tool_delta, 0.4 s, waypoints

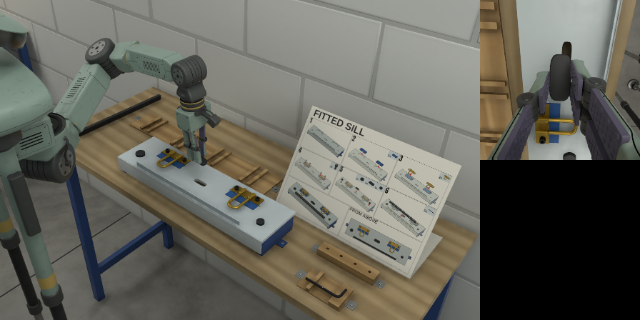R -111 821 1171, 6 100 -1, -62 3 -78, 22. Base. Camera 976, 0 59 81, 100 -1 0

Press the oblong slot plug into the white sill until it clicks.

R509508506496500504489 B500500500
